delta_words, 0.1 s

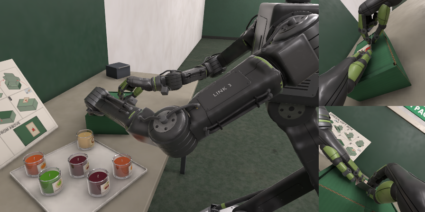R -144 376 888, -66 75 2, -75 -66 5, 0, tips 15 41 124, 23 52 124, 6 54 126, -10 43 56, -22 42 51. L -186 439 784, -4 97 25, 19 25 -95, 32, tips 55 -104 75, 27 -145 95, 4 -157 98, -17 -146 96, -40 -122 85. Base. Camera 1257, 1 42 91, 100 -2 0

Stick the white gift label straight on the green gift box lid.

R up 1 tipaway 0t501510496i499494498m499495497r500500500l500500500 L right 1 down 11 near 2 tipnear 2 tipright 1 close 2t500500500i500501501m500503503r499503502l500500500 B500500500
